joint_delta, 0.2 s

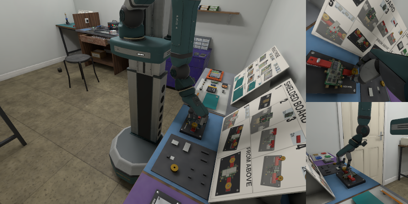R joints -64 49 125 -33 0, 250 430 47, 1 1 -100, 43 90 2, 10, tips 12 28 125, 17 62 125, 6 44 69. Torso joints 768. Base. Camera 742 462 483, -73 -35 -58, -46 89 4

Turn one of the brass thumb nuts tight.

R500500500500501490t506505499i499497500m500500500 B500500500
